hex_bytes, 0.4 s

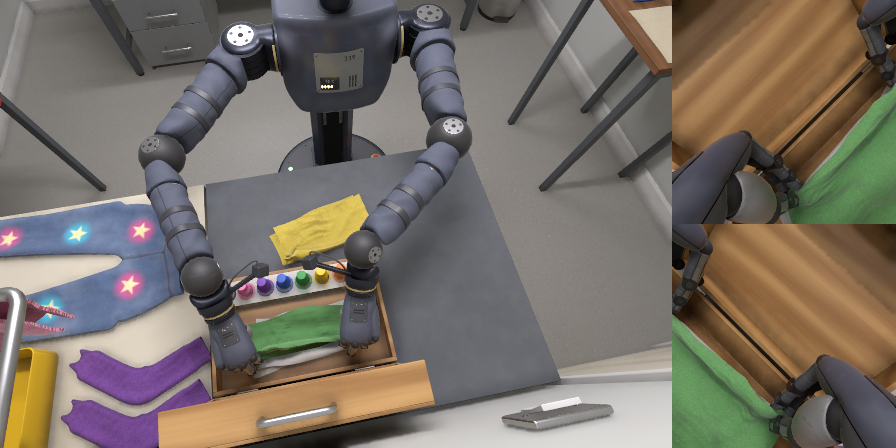R -178 815 65, 10 97 -22, 40 -24 -89, 0, tips 15 37 126, 23 52 126, 6 52 127, -10 43 56, -22 42 51. L 19 816 99, -2 97 -24, 6 24 97, 0, tips 15 -38 125, 26 -49 125, 9 -50 127, -10 -43 56, -22 -42 51. Base. Camera 863, -1 91 42, 100 1 0

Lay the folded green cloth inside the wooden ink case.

7DD7FB800800800800FFF8008008008008008008008008008008008008008008007DC8037F6800800800FFF800800800800800800800800800800800800800800800800800800
